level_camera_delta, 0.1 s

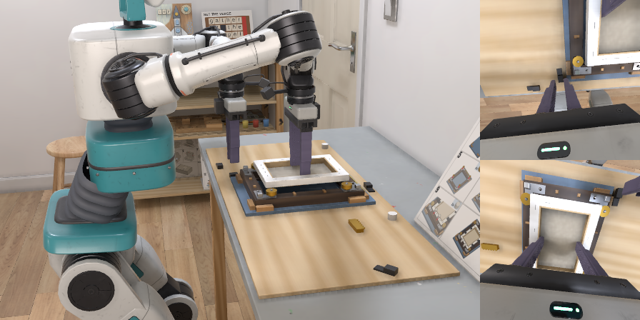R 136 495 1338, 0 100 0, -17 0 99, 83. L -31 502 1451, -1 100 0, 23 0 -97, 21. Base. Camera 1350, -1 33 94, 100 3 0

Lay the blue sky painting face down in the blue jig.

R499506499502500502503 L500494500 B500500500
